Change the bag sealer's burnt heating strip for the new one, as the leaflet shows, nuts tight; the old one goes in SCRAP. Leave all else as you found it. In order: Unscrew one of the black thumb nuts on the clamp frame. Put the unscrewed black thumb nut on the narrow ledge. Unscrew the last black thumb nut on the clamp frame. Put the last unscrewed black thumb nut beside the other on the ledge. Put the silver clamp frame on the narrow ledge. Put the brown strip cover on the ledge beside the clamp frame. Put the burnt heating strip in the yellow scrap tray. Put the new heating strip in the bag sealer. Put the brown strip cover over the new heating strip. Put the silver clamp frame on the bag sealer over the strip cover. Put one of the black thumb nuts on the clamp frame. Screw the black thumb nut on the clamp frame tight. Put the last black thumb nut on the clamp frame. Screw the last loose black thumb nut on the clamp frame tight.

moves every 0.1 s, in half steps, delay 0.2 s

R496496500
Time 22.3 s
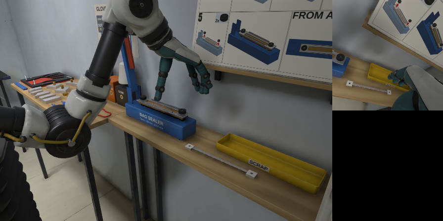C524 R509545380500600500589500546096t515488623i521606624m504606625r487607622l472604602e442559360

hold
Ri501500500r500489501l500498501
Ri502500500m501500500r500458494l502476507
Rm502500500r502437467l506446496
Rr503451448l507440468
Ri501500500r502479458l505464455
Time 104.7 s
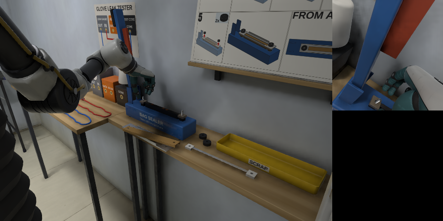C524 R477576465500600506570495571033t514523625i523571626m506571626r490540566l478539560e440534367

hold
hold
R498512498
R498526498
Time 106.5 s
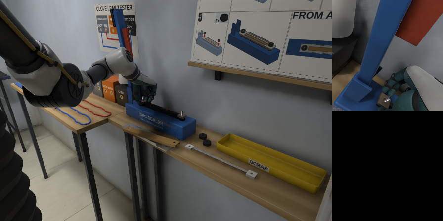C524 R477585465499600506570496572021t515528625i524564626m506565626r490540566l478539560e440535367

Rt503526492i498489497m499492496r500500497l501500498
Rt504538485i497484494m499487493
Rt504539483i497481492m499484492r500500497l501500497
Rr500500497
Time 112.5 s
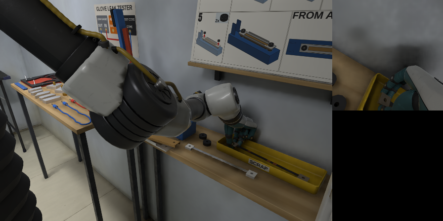C524 R554600404501600504576497565016t515530625i523561626m507562625r490543556l478542551e489529324

Rt501500500i500499500m500499500
Rt500498500i500502500m500502500
Rt500496500i500504500m500504500
Rt500492499i500510499m500510499r500499502l500499501
Ri500508499m500511499r500500504l501498505
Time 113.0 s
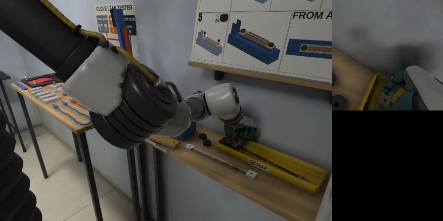C524 R554600404501600504576497565020t515528625i524563626m507562626r490543556l478542551e489529324

Rt500493500i500504500m500510500r500499503l500499503
Rt499492500m499512501r500498506l501499505
Rt499491501i500499500m499512502l501499504
R498498498t499490501m500512503r500499505
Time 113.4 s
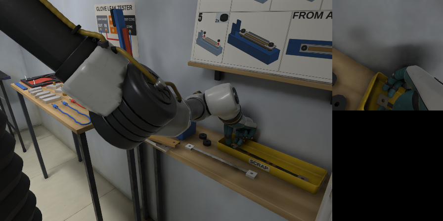C524 R554600404501600504576497565026t516527624i524571625m507565623r490542559l478540554e489529324

Rm500513503r500500502l500500502
R500498500t500490501r500500502
R500490500t499489501m500512503l500500501
R498478500m500513503
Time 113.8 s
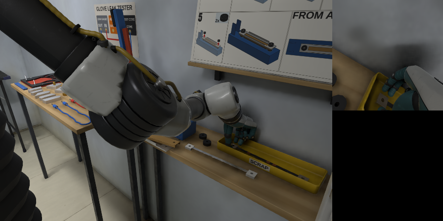C524 R554599404501600504576497565028t515526624i523570625m506568624r490540565l479539559e489529323

R498466500t499489501m501512502
R498456500
R478454501500498502500t501505500i500498500m500497499
R446458500500496502500t502518497i500494498m500489497r500500498l501500498
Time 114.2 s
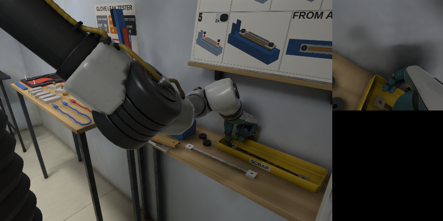C524 R554596404502600503576497565042t514518624i524570625m506579627r490540566l478539559e491528321

R416470501500492504500t501506500i500501500m500494499r500501500l501500500
R398484503500488504500m500495500r500500501
R394496504500488504500t500503500i500500501m500498500r500500501
R400506503500488506500t500499500i500501500m500498500
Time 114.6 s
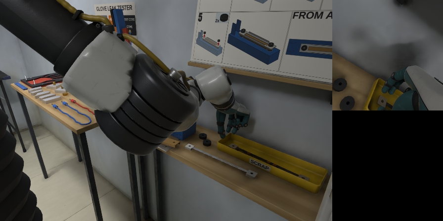C524 R545588404500600504574497567027t516527623i524567624m506573625r490540565l479539559e494525313

R416512503498490506500m500499500
R436520504
R458518503500498502500
hold
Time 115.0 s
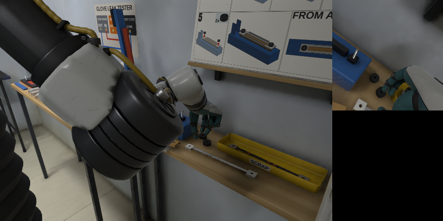C524 R525589404497600503568500573030t515525624i524570625m506571625r490540566l479539559e489529307

hold
hold
hold
R498498500
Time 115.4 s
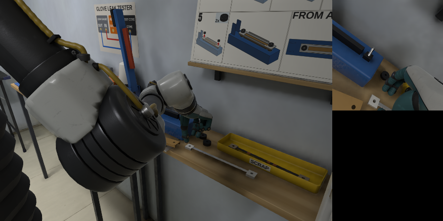C524 R520592405496600503568500573031t515524624i524570625m506570625r490540566l479539559e485532307

hold
R498500500
hold
hold
hold
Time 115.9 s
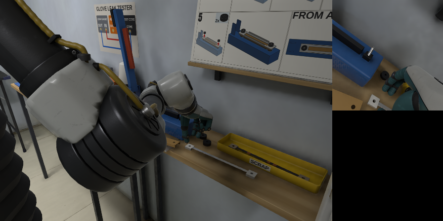C524 R520592404496600503568500573031t515524624i524570625m506570625r490540566l479539559e485532307

Rt500498501i500502501m500499500
Rt500491501i499510502m499492496
Rt500480502i497521502m499481479
Rt500471499i496528499m500475461
Rt500477498i493523496m500484459
Rt500484497i494513496m501496477
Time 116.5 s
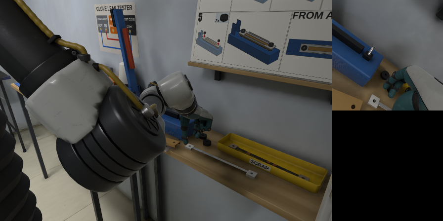C524 R520592404496600503568500573042t515514626i522582628m506559617r490540566l479539559e485532307

Rm501498491
Rm500500495
hold
R498498502t500511501i500488500
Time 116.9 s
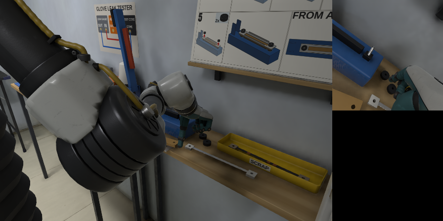C524 R520592405496600503568500573069t515489623i515602625m506544578r490540566l479539559e485532307

R498502502i500488501
R498504502t500513500i500489498
R498506502t500510495i500489486
R498506502500498500500t500512488i501488482
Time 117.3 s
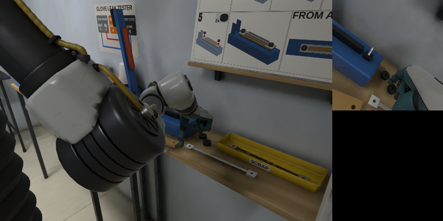C524 R520592405496600503568500573056t515497624i515592626m506544574r490540566l479539559e484533307

R498506502t500512484i501491486
R500504502t501510488i502491495
R500504502t501511493i500497499
R498504502i500495500
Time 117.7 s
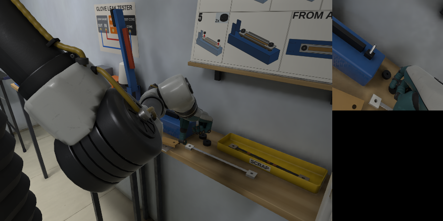C524 R520594405496600503567500574033t516513613i516577608m506544574r490540566l479539559e483533308

R498506502t500505498i501491497m500500499r500500499l500500499
R498504500t500499500i500497500m500499500r500500499l500499500
R498504500t501500500r500500501
R498504500t501500500i500500501m500500501r500500501l500500501
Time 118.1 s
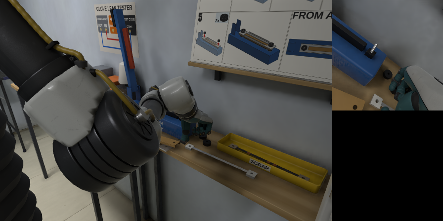C524 R520596405496600503567501574018t516523606i517569607m506544574r490540566l479539559e482534309

R498504502t500501500i500501500
R498502502i500501500
R498502502
R498502500
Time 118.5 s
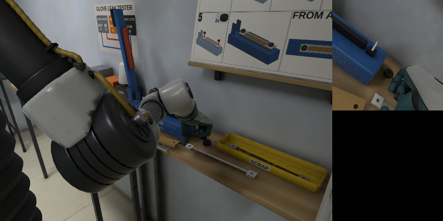C524 R520597405496600503567500574018t517523606i517569607m506543574r490540566l479539560e481535309

R498504500
hold
R498502500
hold
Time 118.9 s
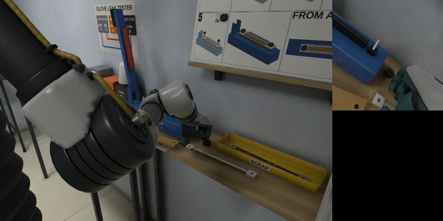C524 R520598405496600503567501574018t517523606i517570608m506544574r490540567l479539560e481536310

hold
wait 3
R500496502
hold
hold
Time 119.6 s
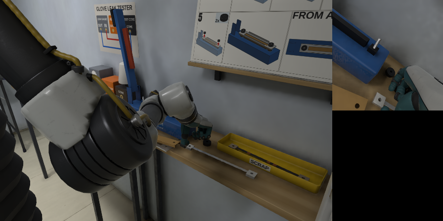C524 R520599405496600503567500574018t517524606i517570608m506544574r490540567l479539560e480536310

hold
R498510498500500498500
R498520498
R496526498
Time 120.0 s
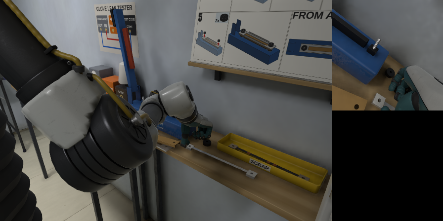C524 R520599406496600503567500574018t517523606i517570608m506544574r490540567l479539560e480536310

R496522500
R498518500
R500510502
hold
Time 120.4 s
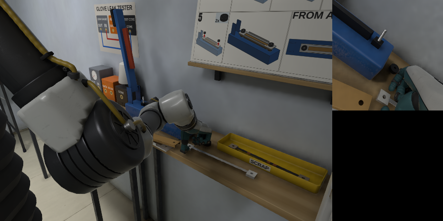C524 R520605405496600503567500574018t517523606i517570608m506544574r490540567l479539560e477538312

R498498500
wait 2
Rt500505500i500495500
hold
Ri501495500
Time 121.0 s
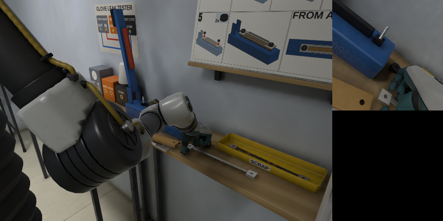C524 R520606405497600503567500574018t517524606i517570607m506544574r490540567l479539560e477538312

Ri501495500
Rt501501500
Rt501502500i500498500
Rt501507497i501492496m500500498r500500498l500500498
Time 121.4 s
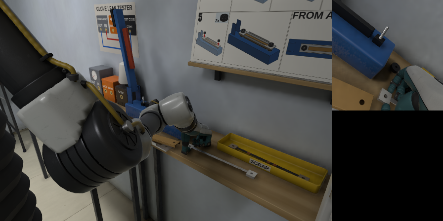C524 R520606405497600503567500574010t517528606i518564608m506543574r490540567l479539560e477538312

Rt501517492i503484491m500500497r500500497
Rt503524487i505478485m500500497r500500497l501500497
Rm500500497r500500497
Rt503525485i504475484m500500497r500500497l501501497
R498494500m500500497r500500497
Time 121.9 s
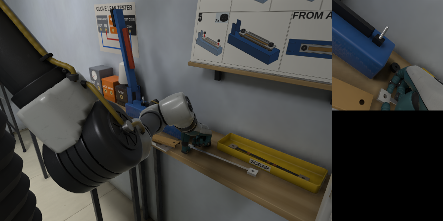C524 R520606405497600503567500574008t518530606i520562607m506544572r490540564l479539558e477538312

R498490500m500500497r500500497l500500498
R498482502496500496500t502526484i506475482m500500497r500500497l500500498
R496472504494500492500
R486450508m501500497r500501498l500501498
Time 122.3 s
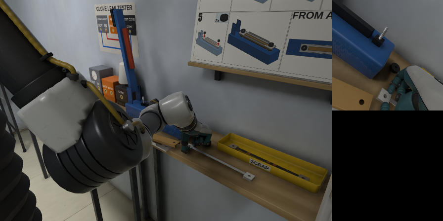C524 R520605405496600503567500574008t519530607i518562609m506544568r490540560l479540555e477538312

R476430513498500496500
R465422523498500498500
R453428534m500501499r499501499l500501499
R441438542498500500500
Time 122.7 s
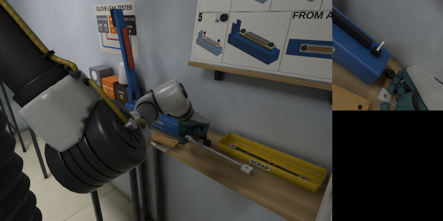C524 R518596407500600501567499574008t519530607i518562609m507544564r490541558l479541552e478537311

R438446548
R438452554498500498500r500501499
R440456558
R440462562498500498500
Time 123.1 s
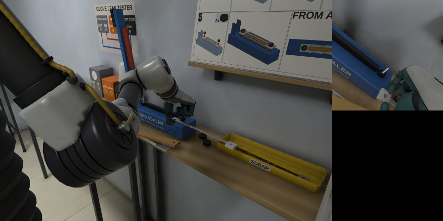C524 R507583414501600500567500574008t519530608i518562609m507545563r490542557l478542551e473541318

R442466566
R444470570498500498500
R448474574
R453480578498500498500
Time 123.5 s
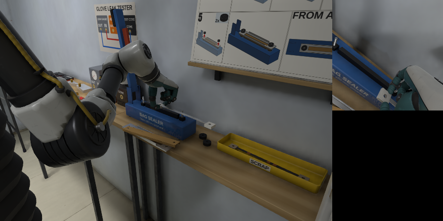C524 R494575429502600499567500574008t519530608i518562609m507545563r490542556l478542551e456545338

R457484579
R461490581498500498500t501526483r500501499
R463498581
R467508577
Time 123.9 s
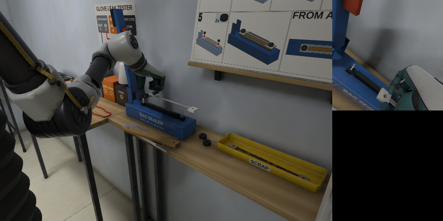C524 R484571445503600497567500574008t519530608i518562609m507545563r490542556l478542551e445541356

R472520569
R482530549
R489532528
R494522510
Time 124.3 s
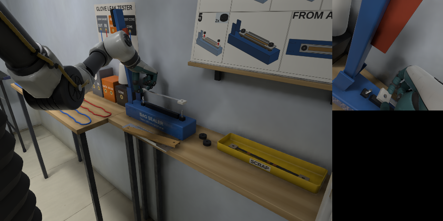C524 R479574460503600496567501574008t519530608i518562609m507545563r490543556l478542551e440535366

hold
hold
R500496496t500525483
hold
